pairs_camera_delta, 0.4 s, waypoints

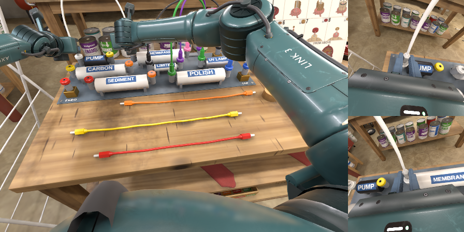R -169 -279 636, -20 -28 94, 97 -16 16, 16. L -378 -254 616, -6 -31 95, 100 -6 4, 16. Base. Head -20 48. Camera 383, 0 -67 -74

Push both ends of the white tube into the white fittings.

R: position x=+0 y=+12 z=+13 rotation rx=-1.4 ry=+0.0 rz=+0.0 grip=-16 | L: position x=-1 y=+12 z=+13 rotation rx=-1.9 ry=+0.3 rz=-0.3 grip=-16 | base forward=+0 left=+0 turn_left=+0.0
